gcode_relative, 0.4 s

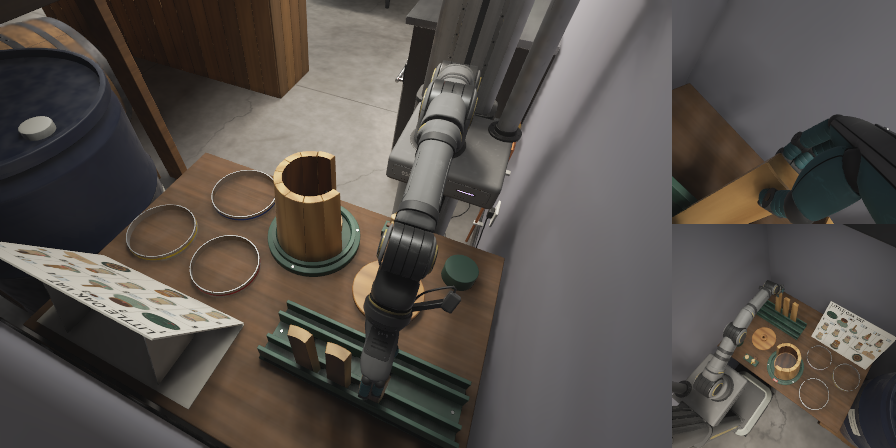R 718 65 985, -2 0 -100, 100 3 -2, 12, tips 13 27 104, 19 52 105, 5 51 105. Base. Camera 895 71 1557, -57 -25 -78, -42 91 2

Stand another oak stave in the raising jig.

G91 G1 X-28.2 Y-0.8 Z38.3 A0.1 B-0.1 C-1.2 S0.2
